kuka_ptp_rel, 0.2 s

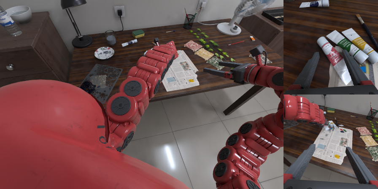R joints 18 18 -9 27 50 -39 155, 667 -7 230, 43 75 -50, 87 -50 0, 80. L joints -1 33 3 -8 -53 -16 -92, 814 391 17, 39 62 -68, 88 -48 7, 61. Torso joints 508. Camera 145 39 613, 48 31 -82, 54 -84 0

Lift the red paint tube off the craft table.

R: PTP_REL {A1 -0.03, A2 0.01, A3 0.02, A4 -0.03, A5 -0.01, A6 0.02, A7 -0.05}
L: PTP_REL {A1 -0.74, A2 0.74, A3 1.03, A4 -1.27, A5 -3.08, A6 0.76, A7 2.69}
L: GRIP(47.4)
